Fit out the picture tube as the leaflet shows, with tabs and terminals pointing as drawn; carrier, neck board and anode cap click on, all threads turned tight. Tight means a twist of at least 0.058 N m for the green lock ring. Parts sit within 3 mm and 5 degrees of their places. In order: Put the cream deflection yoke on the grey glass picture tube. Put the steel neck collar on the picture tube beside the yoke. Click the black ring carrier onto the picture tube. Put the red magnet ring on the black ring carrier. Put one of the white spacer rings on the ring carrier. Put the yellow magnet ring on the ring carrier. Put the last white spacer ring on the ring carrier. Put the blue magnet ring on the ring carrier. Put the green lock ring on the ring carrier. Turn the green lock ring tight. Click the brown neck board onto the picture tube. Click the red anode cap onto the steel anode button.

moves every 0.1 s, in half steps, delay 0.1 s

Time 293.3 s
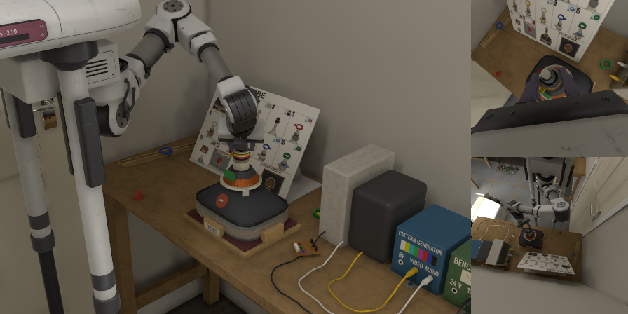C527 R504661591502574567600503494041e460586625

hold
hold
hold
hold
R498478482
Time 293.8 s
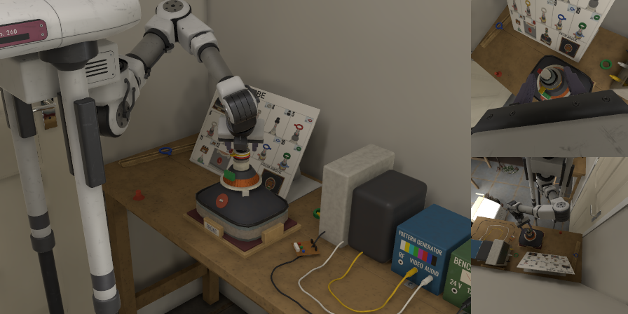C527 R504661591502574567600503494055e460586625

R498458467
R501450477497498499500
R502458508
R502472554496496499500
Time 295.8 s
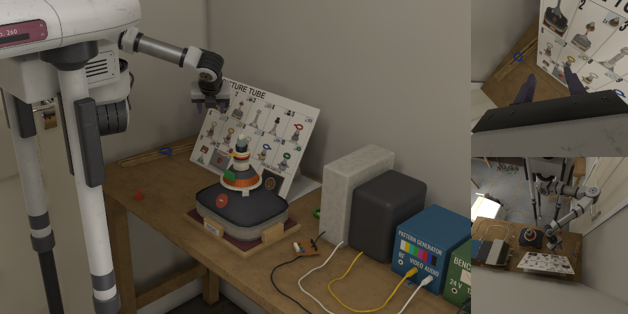C527 R476667669497580560600501504055e391594628

R431542582498498501500
R430546578497496499500
R427548575
R425554569499496498500
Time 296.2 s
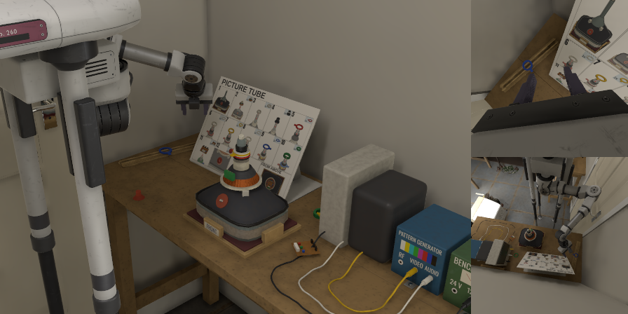C527 R464675683496581558600501506055e382600625

R424558566e469528487
R426566559497498499500e471532488
R430572551497498499500
R437584541497496499500
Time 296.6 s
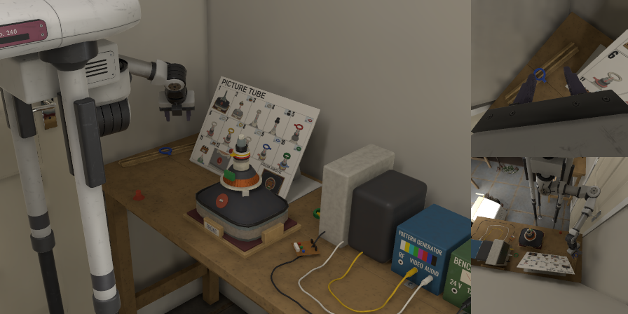C527 R447689697496582557600500507055e376608623

R449588531498496501500
R468576518
R486556509498498501500
R496530501
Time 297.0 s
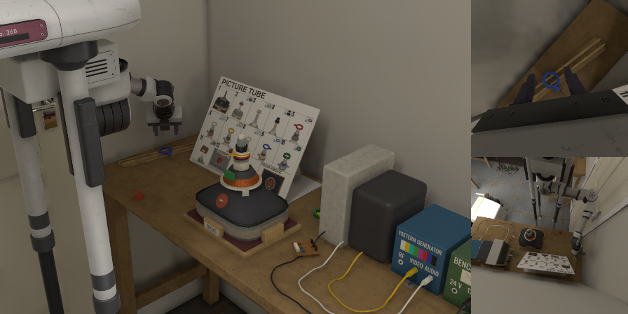C527 R440703702494583556600501509055e375617623

hold
R500500500
hold
hold
R499520498
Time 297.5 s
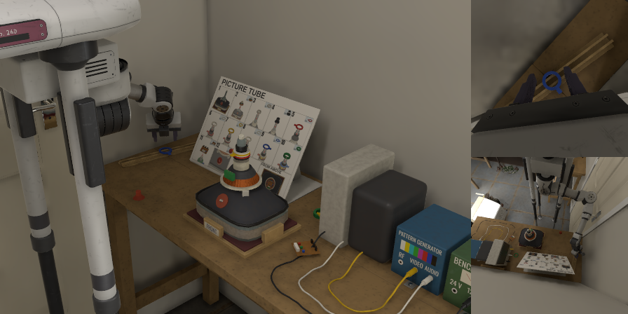C527 R439706702494583556600501510055e375618623

R497540497
R497544497
R497530499
R500516500
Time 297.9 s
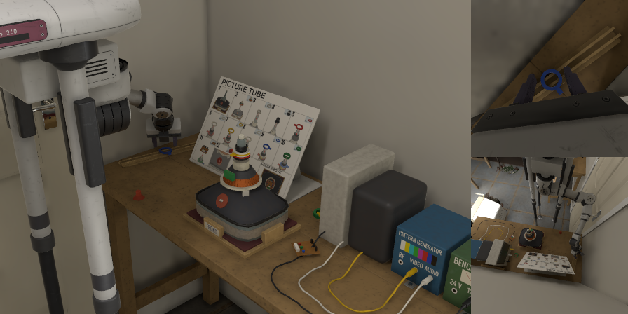C527 R439713701494583556600501510055e375623623

R502510499e503502501
Re503498501
hold
hold
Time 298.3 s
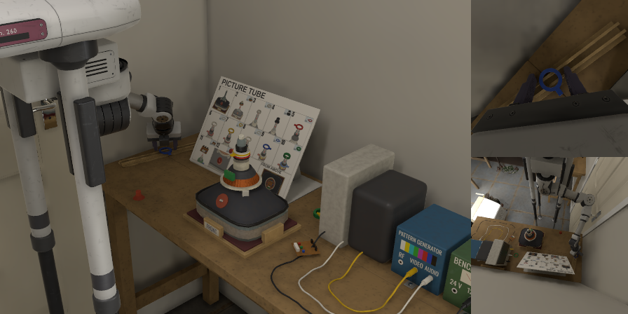C527 R439714701494583556600501510055e376623624

R497500499500500500496
hold
hold
hold
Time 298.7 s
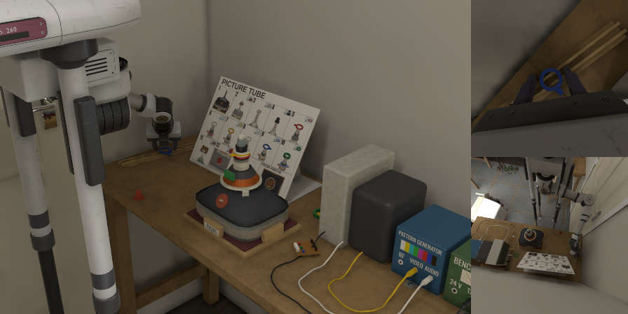C527 R439714701494583556600501510055e375623623

R501500502500500500496
hold
R500500500500500500496
hold
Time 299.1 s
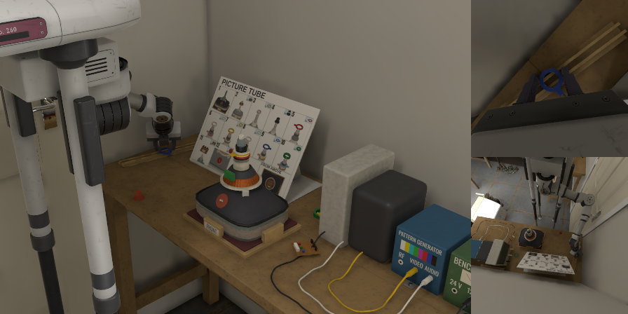C527 R439714701494583556600501510045e376623623

R500500500500498500496
hold
hold
hold
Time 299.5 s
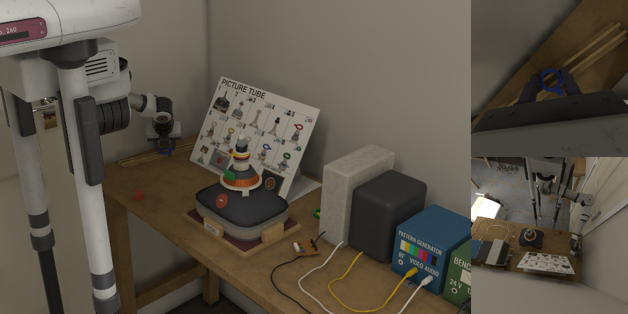C527 R439714701494583556599501510044e376624624

R501472497
R506442494
R521416481500498500500
R539412465500496500500e508442504
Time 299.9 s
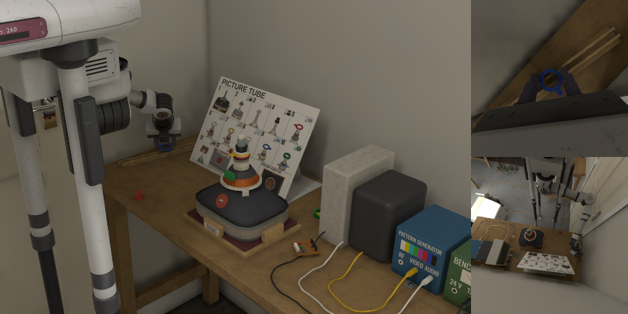C527 R440707700494583556599500510044e375618623

R553416450500496500500
R561424439500496500500
R564430430
R565436427500496500500
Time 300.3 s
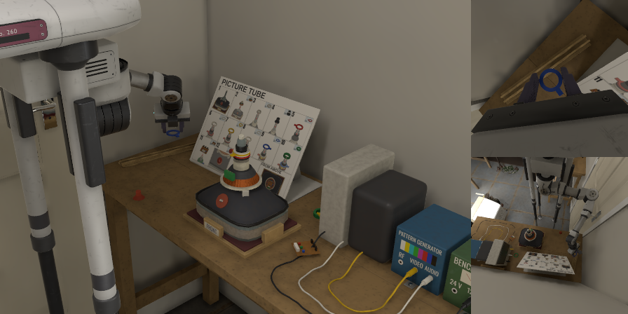C527 R450690690492583556599500513044e377608624

R564440423
R565444421500496500500e538464515
R562446418
R562450416498496501500
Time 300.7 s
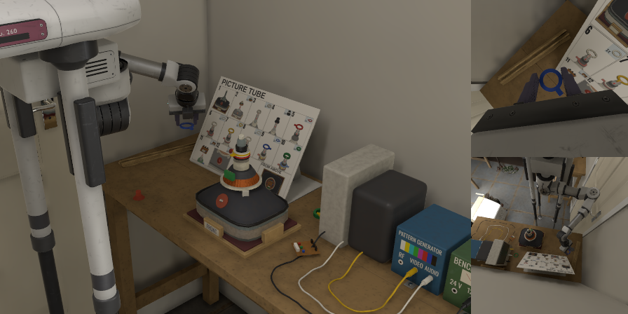C527 R465677672491582556599500516044e385601627

R559450414
R559452413500496500500
R558452411
R557454409500496500500
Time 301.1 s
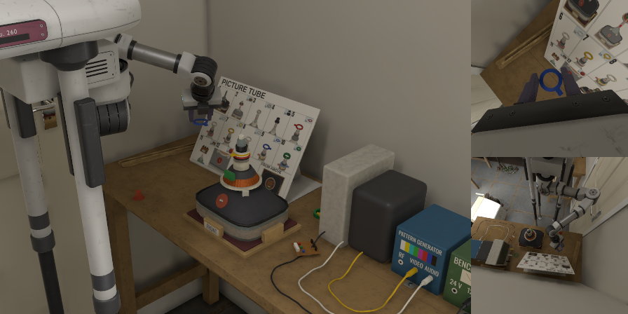C527 R477667654490582556598500518044e395596631

R553456408
R550458405498496501500
R549460403
R549460401500496500500
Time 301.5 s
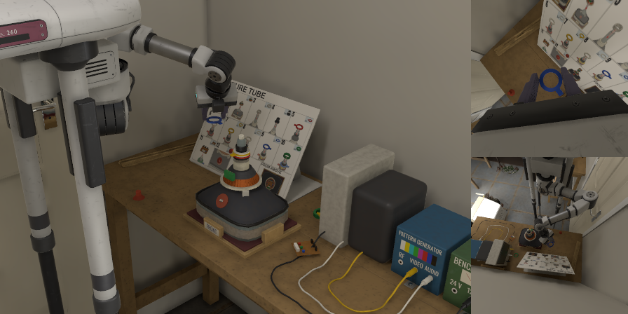C527 R486659638488583555598500520044e410592634

R544460400
R542462399500496500500
R539466398
R539468396498496501500
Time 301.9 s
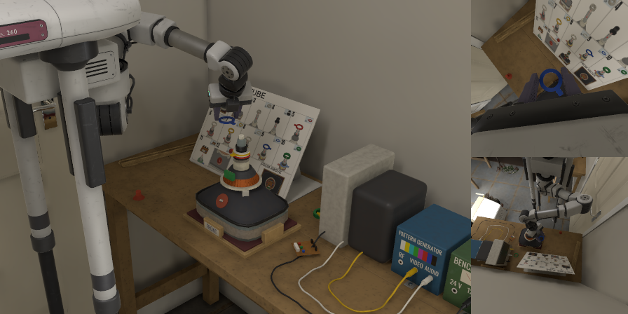C527 R495651618487582555597500522044e430588633

R534470395497496499500
R529476399497496499500
R521490418500496500500
R514504443500496500500e557478474
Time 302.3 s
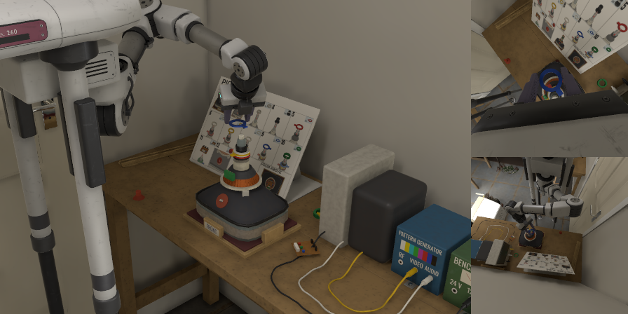C527 R501645597486583554597500525044e448584629

R506508473500496500500e528480483
hold
hold
hold
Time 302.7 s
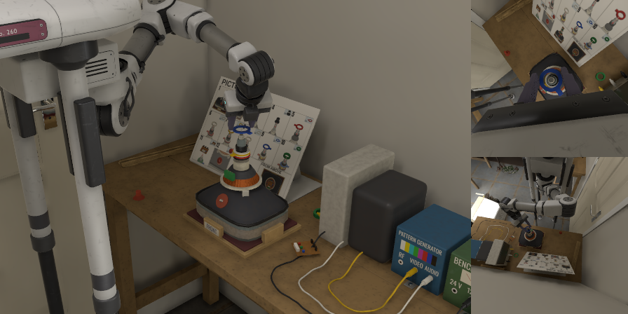C527 R503646592485583554596500527044e452581626

hold
R500518500
R500536500500498500500
R500546500
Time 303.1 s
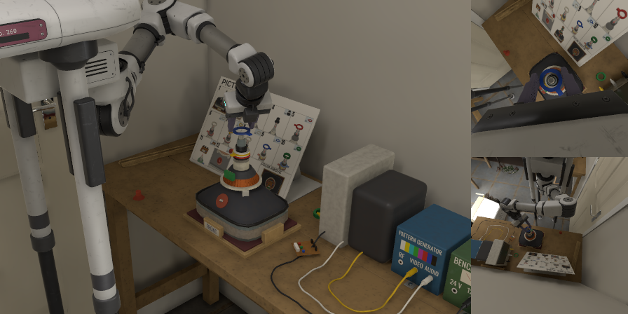C527 R503650592485583554596500527044e453582627

R500542500
R499532498
R500522500
R500520500
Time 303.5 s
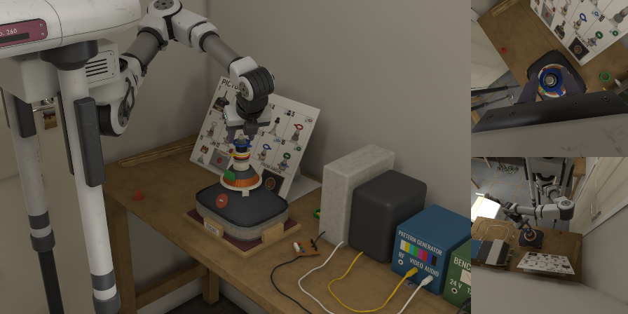C527 R503657592485583554596500528044e455585627

R500518500
R500516500
R500512500
R500508500
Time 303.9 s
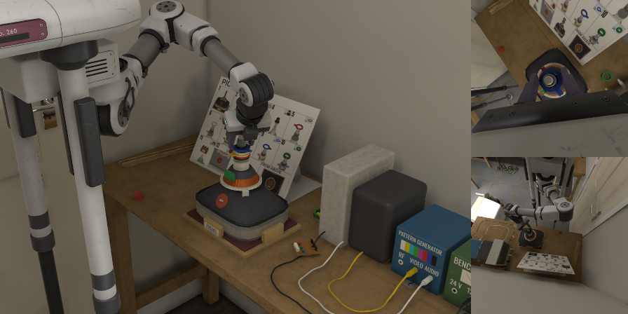C527 R503660592485583554596500528044e456587628

hold
hold
hold
R500500500500500500514
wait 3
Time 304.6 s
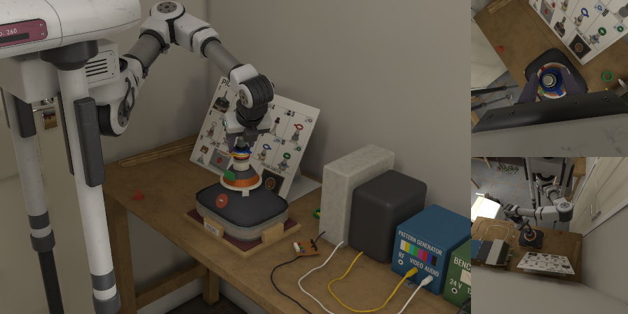C527 R503660592485583554596500528045e456587628

hold
hold
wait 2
R503476484
R511454469497500499500
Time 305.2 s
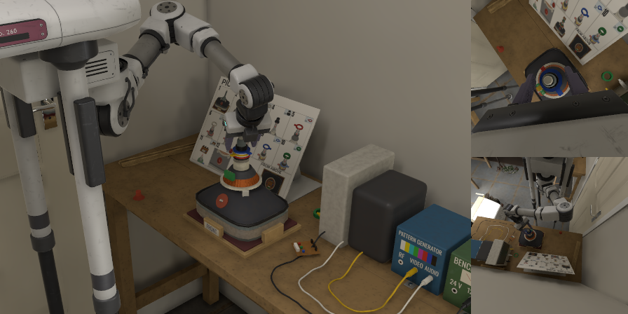C527 R503660592485583554596500528058e457587627

R527440460491498497500
R546444465482496495500
R574462483475494493500
R597486501472494492497e520532504
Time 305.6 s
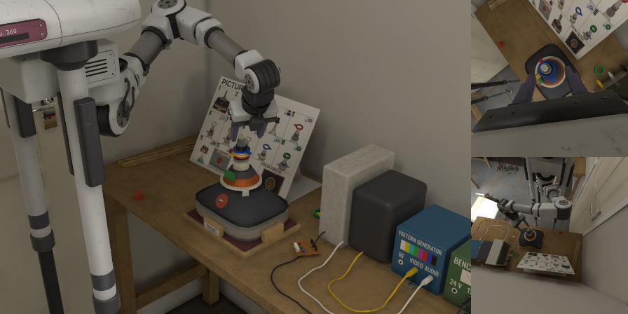C527 R512648585486588545595500530058e459584625

R606510517472494492500e525546507
R605526526474494491500e525550507
R600538532479496492500e526550504
R597546535481496491500
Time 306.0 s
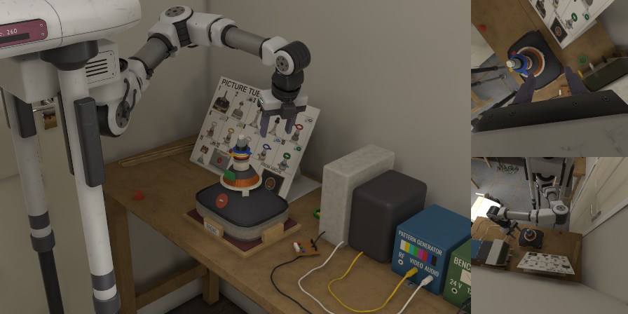C527 R530651588489595529594501534055e465594626

R593556536481496491500
R589564535478496490500
R581576531480496490500
R572584528481494491500
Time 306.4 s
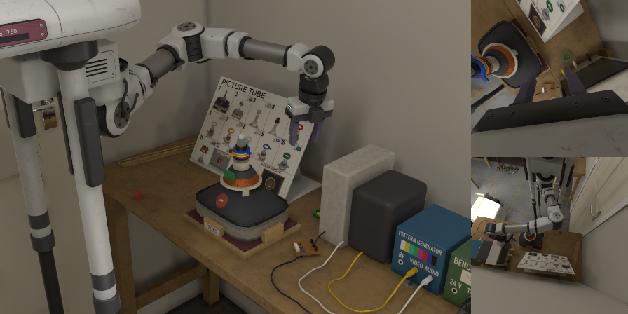C527 R548662595493599514593501536055e471605625

R557592522482496491500
R541594517485496492500
R523582507487498493500
R511560503492498496500
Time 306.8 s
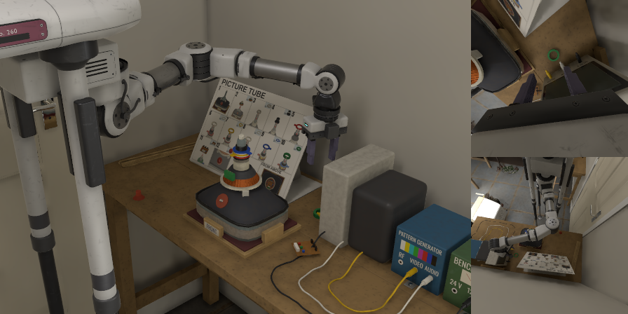C527 R559680599498600503592501539055e474617625

R503530501
R500512500499500498500
hold
R500500500
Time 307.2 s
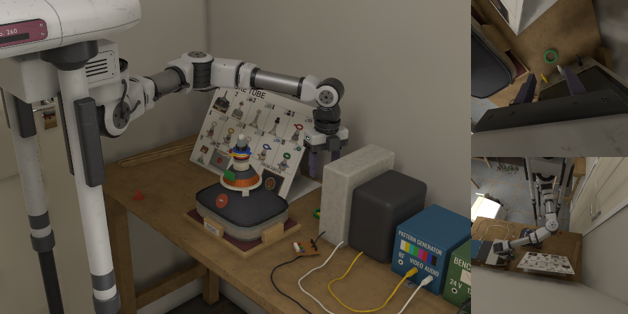C527 R559686599500600500592500540055e473620625

hold
R500510500500498500500
R502530499500494500500
R504546499500492500500
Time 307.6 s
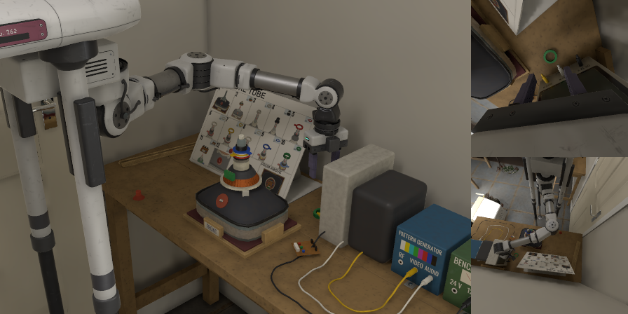C527 R559688599500600500591500541055e473621625

R504550499
R500552500
R500552500
R500552500
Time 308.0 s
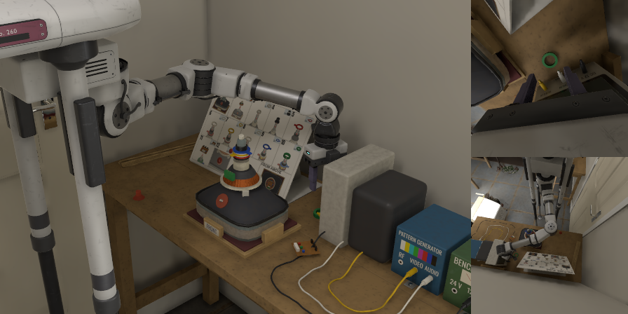C527 R560698599500600500590500543055e474626624

R500554500
R501550502
R500542500
R500528500
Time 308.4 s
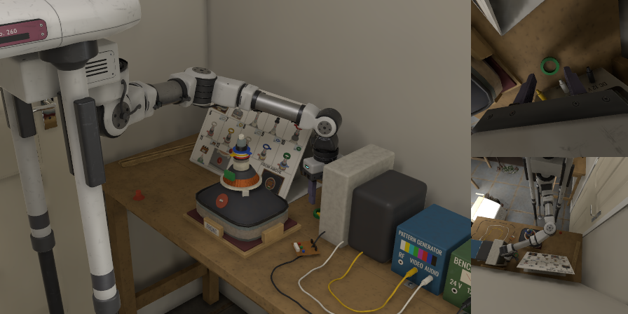C527 R560708599500600500590500543055e475631623

R500514500
hold
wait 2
R499520498
R499538498
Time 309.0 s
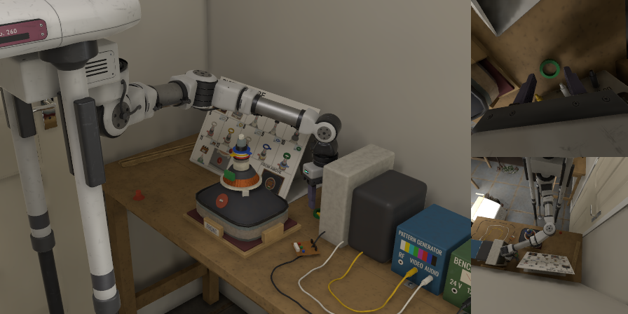C527 R560711599500600500590500543055e475632623

R499542498
R501528502
R501516502
R500508500
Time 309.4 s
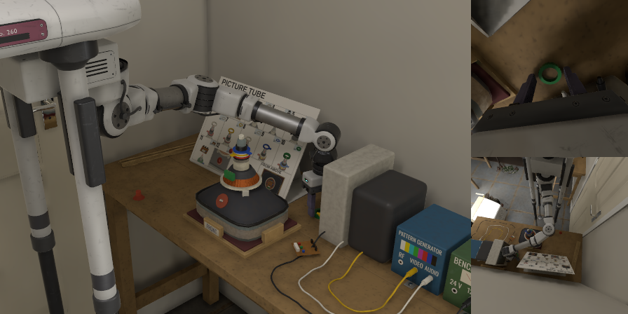C527 R560718599500600500590500543055e476635622

R500504500
hold
R500500500500500500495
hold
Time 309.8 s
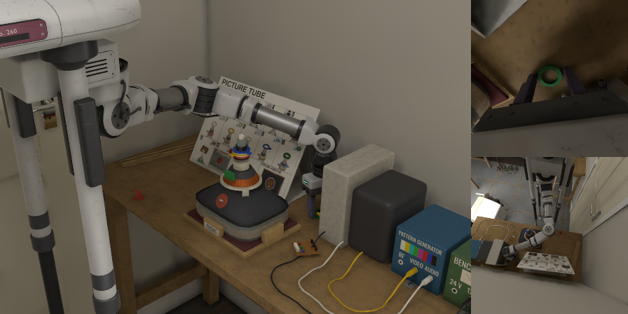C527 R560718599500600500590500543055e476636621

hold
hold
R500500500500500500495
hold
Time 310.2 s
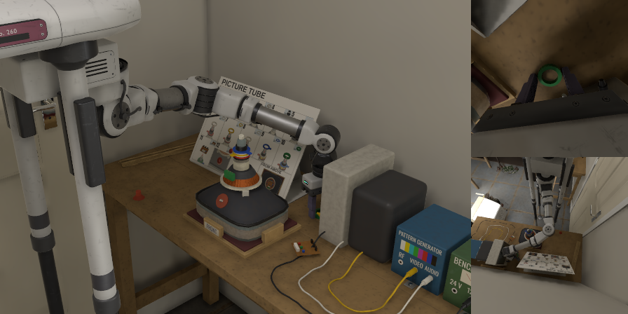C527 R560718599500600500590500543045e476636621

R500500500500500500495
hold
R500500500500500500495
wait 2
R500476500
R500450500
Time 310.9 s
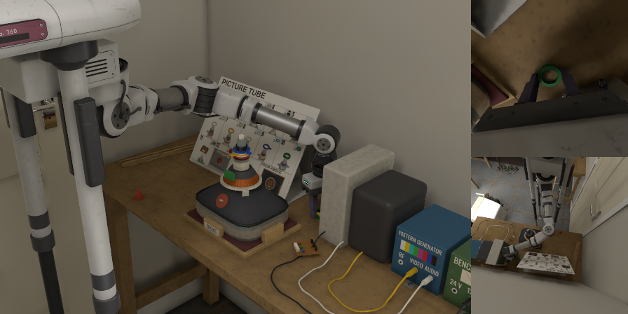C527 R560717599500600500590500543043e475635622

R501430502e493472511
R500430500
R500430500
R500432500
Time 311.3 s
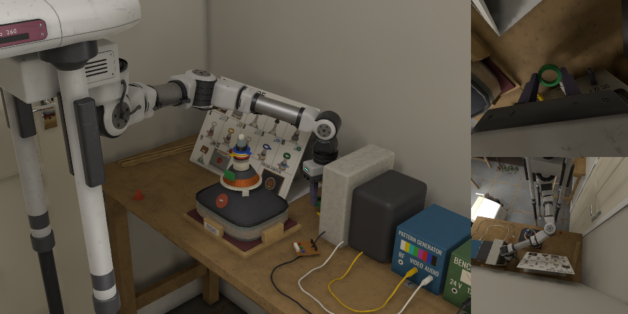C527 R560705599500600500590500543043e474629624

R500430500
R500430500
R500428500
R493428498
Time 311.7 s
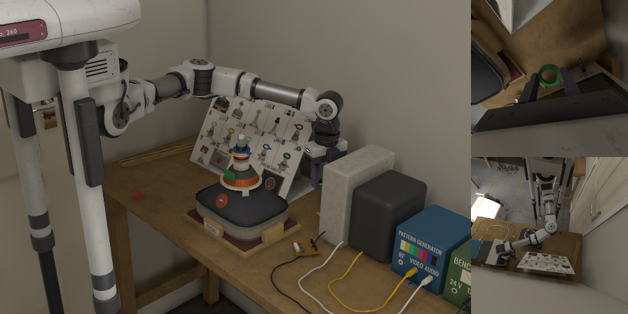C527 R560691599500600500590500543043e474621625

R477422493
R457416488
R438416484
R424422480
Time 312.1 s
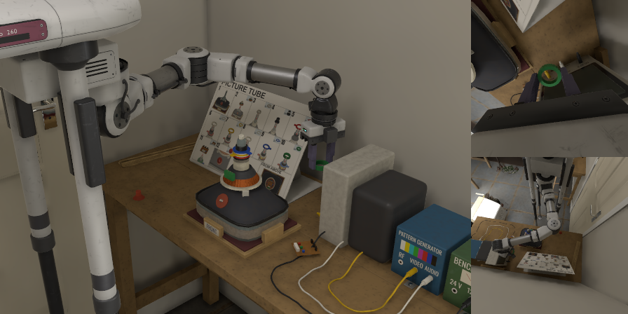C527 R554675597500600500590500543043e467613628

R416430478
R411434477500498500500
R411438476e437470520
R408440474e436476518
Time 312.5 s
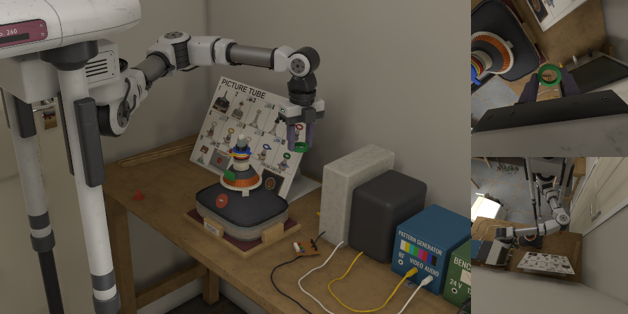C527 R537660593501600501590499544043e454605633

R406446475499500503500
R404450475
R404456475
R411464476e427448500
